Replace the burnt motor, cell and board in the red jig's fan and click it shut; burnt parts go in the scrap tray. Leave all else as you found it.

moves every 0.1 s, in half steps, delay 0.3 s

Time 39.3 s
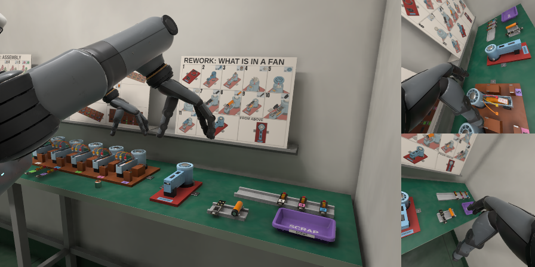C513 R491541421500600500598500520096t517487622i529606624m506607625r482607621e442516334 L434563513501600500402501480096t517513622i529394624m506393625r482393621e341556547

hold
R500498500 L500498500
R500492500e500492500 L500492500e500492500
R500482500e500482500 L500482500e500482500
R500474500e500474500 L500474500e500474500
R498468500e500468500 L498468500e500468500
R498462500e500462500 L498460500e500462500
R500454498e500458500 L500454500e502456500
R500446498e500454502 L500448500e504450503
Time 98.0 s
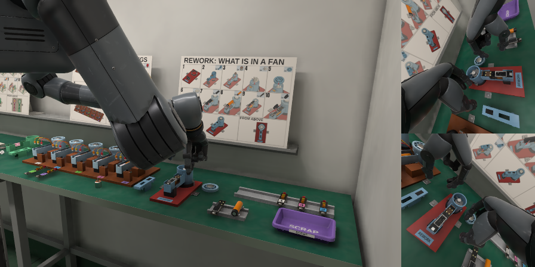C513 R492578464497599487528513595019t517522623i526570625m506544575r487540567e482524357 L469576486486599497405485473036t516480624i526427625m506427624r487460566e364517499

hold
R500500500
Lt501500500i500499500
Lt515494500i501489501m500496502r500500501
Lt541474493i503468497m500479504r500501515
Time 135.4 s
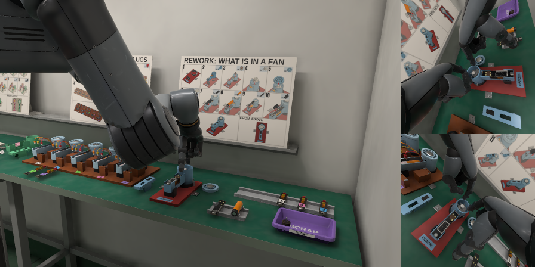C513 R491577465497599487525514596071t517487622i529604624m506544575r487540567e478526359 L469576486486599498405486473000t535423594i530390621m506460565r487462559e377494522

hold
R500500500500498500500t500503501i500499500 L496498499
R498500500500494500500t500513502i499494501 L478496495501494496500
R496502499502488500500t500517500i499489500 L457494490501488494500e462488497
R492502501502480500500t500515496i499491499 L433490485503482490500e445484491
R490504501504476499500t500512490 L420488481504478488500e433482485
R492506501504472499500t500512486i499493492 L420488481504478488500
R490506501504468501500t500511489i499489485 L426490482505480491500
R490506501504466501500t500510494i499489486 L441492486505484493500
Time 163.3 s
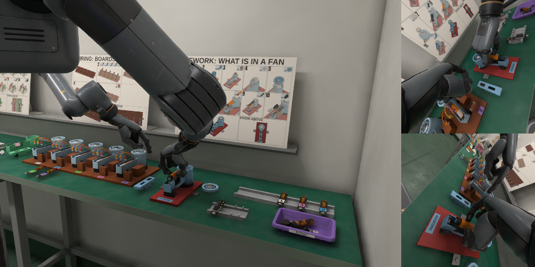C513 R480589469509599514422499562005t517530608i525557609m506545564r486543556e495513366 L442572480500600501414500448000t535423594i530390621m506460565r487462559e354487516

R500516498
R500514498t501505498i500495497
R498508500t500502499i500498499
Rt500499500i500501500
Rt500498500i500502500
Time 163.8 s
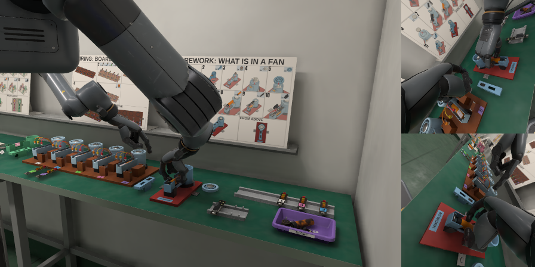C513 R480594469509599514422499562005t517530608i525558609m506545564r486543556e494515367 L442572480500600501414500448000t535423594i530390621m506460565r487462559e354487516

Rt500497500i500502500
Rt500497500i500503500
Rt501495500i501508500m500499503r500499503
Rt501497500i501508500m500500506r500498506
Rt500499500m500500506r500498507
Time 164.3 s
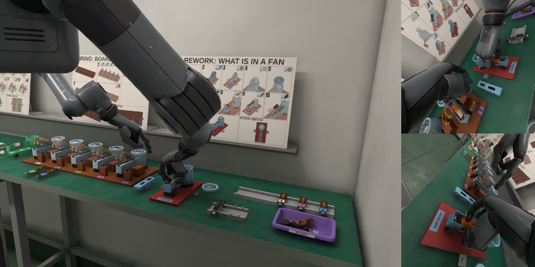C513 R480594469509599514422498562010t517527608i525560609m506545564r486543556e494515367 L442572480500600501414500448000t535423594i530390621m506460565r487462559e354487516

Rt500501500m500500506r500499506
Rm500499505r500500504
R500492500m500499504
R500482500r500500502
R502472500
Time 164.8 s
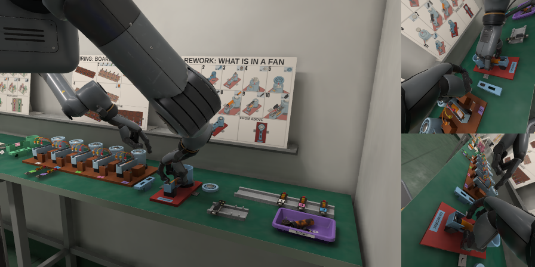C513 R480594469509599514422498562015t517524608i526568609m506544572r487540565e494515367 L442572480500600501414500448000t535423594i530390621m506460565r487462559e354487516

R502470498
R500480500
hold
hold
R500500500
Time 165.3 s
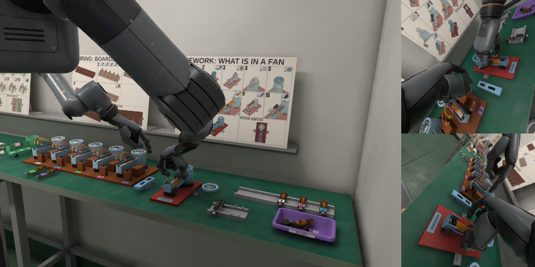C513 R480589469509599514422498562015t517525608i526568609m506543574r487540567e495513365 L442572480500600501414500448000t535423594i530390621m506460565r487462559e354487516

R502498498t500498500i500502500
R509486491
R522476483498500502500t500499500
R540492469496500503500
R556514455493498505500
R570526445491498505500
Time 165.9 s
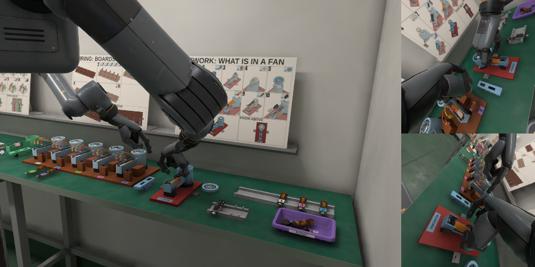C513 R483586467509599513422499562017t517523607i526570609m506543574r487540567e497512363 L442572480500600501414500448000t535423594i530390621m506460565r487462559e354487516

R576528442491498507500
R576528442491498507500
R572526445491498505500
R563522452491498505500
R554518459493498505500e509488509
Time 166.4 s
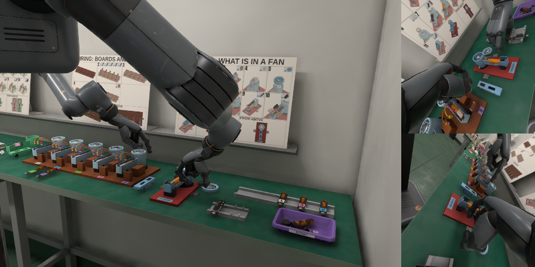C513 R501592453504600506421499561017t517523607i526570609m506543574r487540567e500509359 L442572480500600501414500448000t535423594i530390621m506460565r487462559e354487516

R540514469496498503500
R529512478496498501500
R514506488
hold
hold
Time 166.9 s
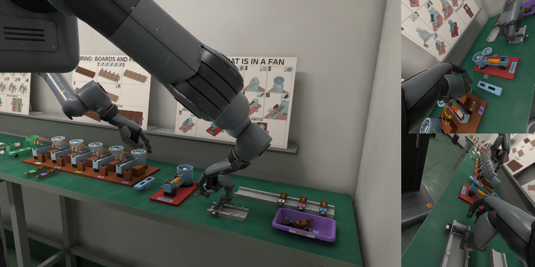C513 R513597442500600501419499559017t517523607i526570609m506543574r487540567e501507361 L442572480500600501414500448000t535423594i530390621m506460565r487462559e354487516

R500500500
R500502500
R500516500
R500528500
R500528500
R498520502
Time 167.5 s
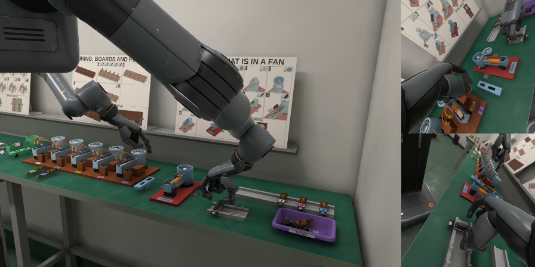C513 R514598442500600501419499559017t517523607i526570609m506543574r487540567e501507362 L442572480500600501414500448000t535423594i530390621m506460565r487462559e354487516

R498512500
hold
hold
Rt500503500i500497500
Rt500508500i499492500
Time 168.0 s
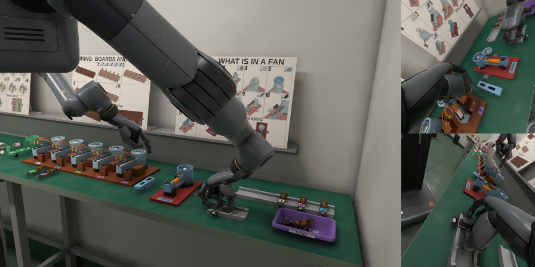C513 R514603442500600501419499559017t517523607i526570609m506543574r487540567e499509365 L442572480500600501414500448000t535423594i530390621m506460565r487462559e354487516

Rt500511500i499488500
Rt500509500i500495500
Rt500502500
Rt501496499i500498498r500500499
Rt501496498i500495497m500500498r500500497
Ri500496498m500500497
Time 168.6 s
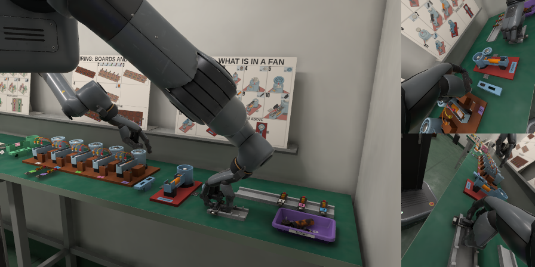C513 R514603442500600501419500559005t517531608i525562610m506543574r487540567e499509364 L442572480500600501414500448000t535423594i530390621m506460565r487462559e354487516

Rt500502499i500496499m500500497r500500497
Ri500498500m500500497r500500497
Ri500497500m500500497
Rr500501498
R502492500t501503499i500495498m500501498
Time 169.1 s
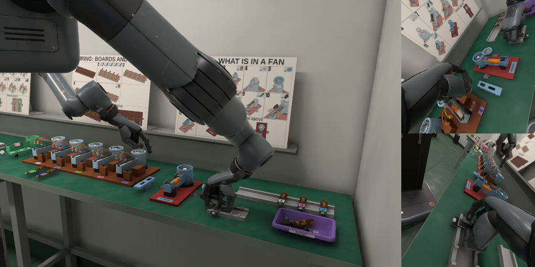C513 R514603442500600501419500559007t517528607i525559608m506543571r487540563e499509364 L442572480500600501414500448000t535423594i530390621m506460565r487462559e354487516

R500482500r500501499
R497470504
R491462507
R469462522502500498500
R444472539504502499500
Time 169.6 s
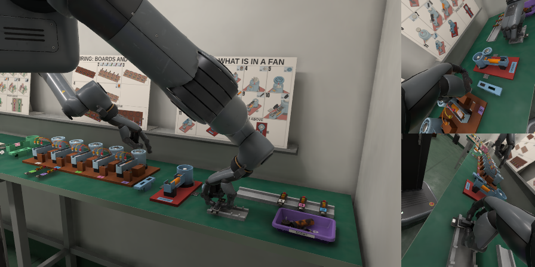C513 R514600442500600501419500559006t517529607i525558609m506544568r487542561e500508362 L442572480500600501414500448000t535423594i530390621m506460565r487462559e354487516

R429478551504502499500e498502502
R424478558506502499500e497504510
R421476560506502499500
R420478558506502499500
R426480553504502497500
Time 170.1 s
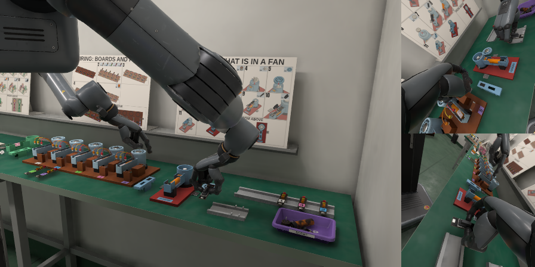C513 R502592451501600503420499560006t517529607i525558609m506544568r487542561e501508361 L442572480500600501414500448000t535423594i530390621m506460565r487462559e354487516

R435484546504502499500
R455498532504502499500
R473512519
R489512509
hold
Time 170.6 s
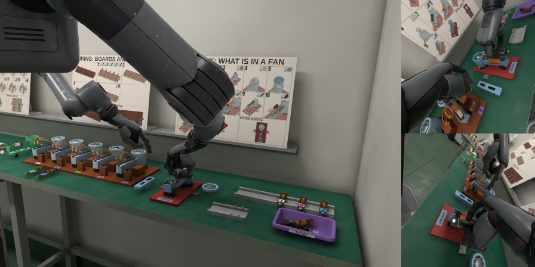C513 R482587466503600508421498562006t517529607i525558609m506545568r487542561e497511366 L442572480500600501414500448000t535423594i530390621m506460565r487462559e354487516

R500500500502500500500
hold
R500500500500500500500
R500500500496500501500
R500502502494502501500
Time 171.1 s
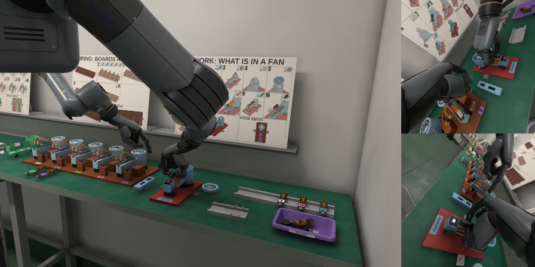C513 R480589467503600509422497562006t517529607i525558609m506545568r487542561e496512367 L442572480500600501414500448000t535423594i530390621m506460565r487462559e354487516

R500502502494502503500
R500502502494502503500
R500506500
R500510500498500500500
R500510500496500501500
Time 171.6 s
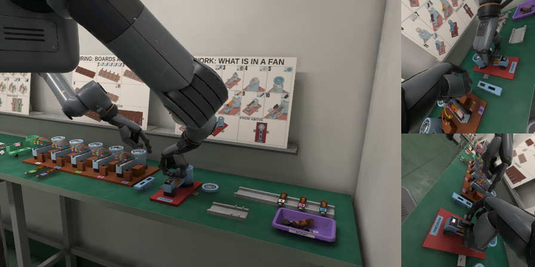C513 R480589468502600505422498563006t517529607i525558609m506545568r487542561e496512370 L442572480500600501414500448000t535423594i530390621m506460565r487462559e354487516

R500508502494500503500
R502508502489500505500
R502506502489500505500
R500502500494500503500
R498500498t500503499i500496498
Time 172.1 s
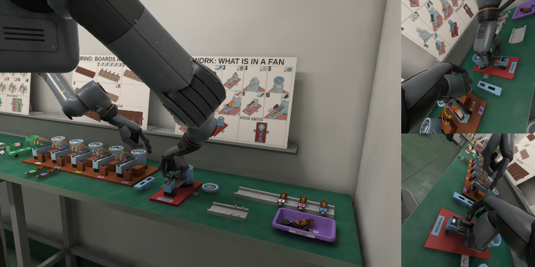C513 R480591468500600500422500563006t517529607i525558609m506545568r487542561e496512373 L442572480500600501414500448000t535423594i530390621m506460565r487462559e354487516

Rt500501500i500499500
Rt500499500i500501500
Rt500498500i500502500
Rt500497500i500503500
Rt500497500i500503500
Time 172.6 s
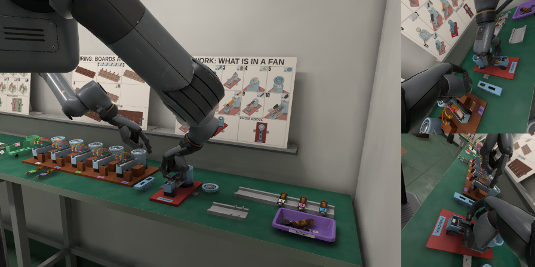C513 R480592467498600495422501563006t518529608i525558609m506545568r487542561e495511375 L442572480500600501414500448000t535423594i530390621m506460565r487462559e354487516

Rt500495500i501507500m500500502r500500502
Ri501508500m500499504r500499504
Rt500498500m500499505r500499504
Rm500500504r500499504
Rt500501500m500500503
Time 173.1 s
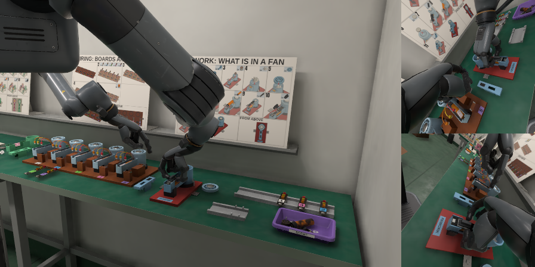C513 R480592467498600496422501563014t517524607i526565609m506544569r487542562e495511375 L442572480500600501414500448000t535423594i530390621m506460565r487462559e354487516

R500492500
R500484500
R502476500
R502472498
R500480498
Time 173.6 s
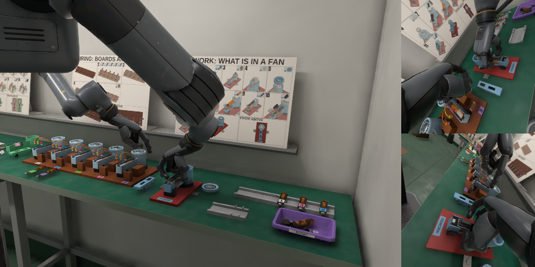C513 R479591467498600496422501563017t517523607i526569609m506544574r487540566e496511374 L442572480500600501414500448000t535423594i530390621m506460565r487462559e354487516

R498492500
hold
hold
Lt500501503m500500501
Lt499515515i500501501m500501512
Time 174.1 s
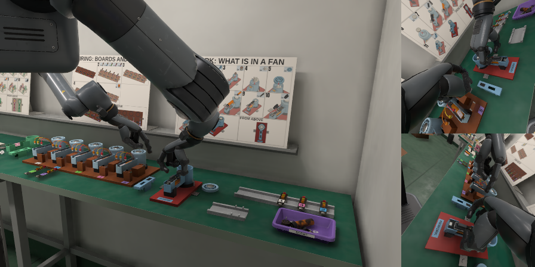C513 R480586467498600496422501563017t517524607i526569609m506544575r487540566e497510373 L442572480500600501414500448000t535423594i530390621m506460565r487462559e354487516

Lt493544530i500503502m500489540r500500502
Lt487570527i500504502m500458555r500499505
Lt485570512m500436543
Lt488549499m500445519r500498504
Lt493525495m500471502r500498503
Lm500490499
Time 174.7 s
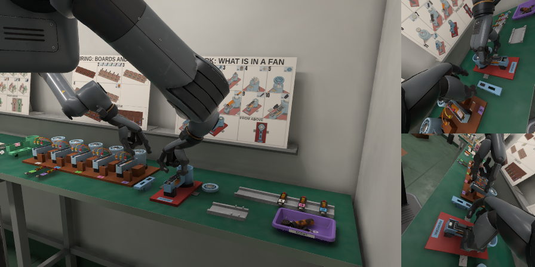C513 R480586467498600496422501563017t517524607i526569609m506544575r487540566e497510373 L442572480500600501414500448045t526477627i529393623m506436617r487462563e354487516

hold
hold
R509486495500506500500 L502504498500508500500t500495502i499511502m500506500
R522472489500512500500 L506510499500514500500t500489502i498517502m500512500
R535472479502520500500 L508516497500520500500t500489501i499515501m500512500
